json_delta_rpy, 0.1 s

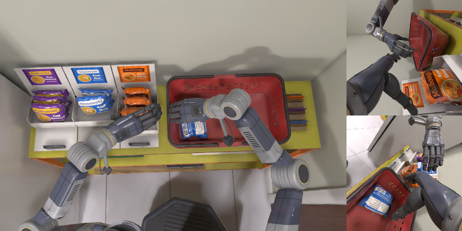R 509 108 1013, 24 7 -97, -35 94 -2, 96, tips 15 -15 122, 21 108 123, 4 109 124, -12 109 120, -28 106 101. L 473 283 1051, 80 6 -60, -25 94 -23, 96, tips 15 33 110, 21 -126 111, 4 -127 112, -13 -127 108, -30 -121 88. Base. Camera 221 106 2061, 26 5 -96, 21 -98 0

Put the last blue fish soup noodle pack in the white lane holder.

{"left": {"position": {"x": -0.1, "y": -2.1, "z": 1.8}, "rotation": {"roll": -3.3, "pitch": 2.4, "yaw": -0.1}}}
